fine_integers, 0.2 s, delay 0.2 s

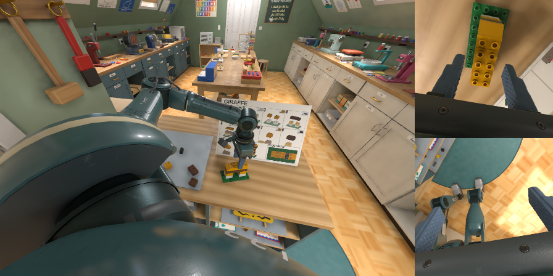R 380 -264 316, 0 0 -100, 0 -100 0, 110. L 427 275 112, 0 0 -100, 54 84 0, 50. Base. Head 50 41. Camera 83 65 575, 48 58 -66, 77 -64 0
37951,-26359,31559,-31413,0,6,11000,42736,27492,11209,8826,30117,12,5029,0,0,0,8809,7204

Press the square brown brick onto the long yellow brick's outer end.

37915,-26334,31574,-31416,1,-3,11000,35188,31239,11290,12488,28835,64,5030,10,-3,-3,8782,7207
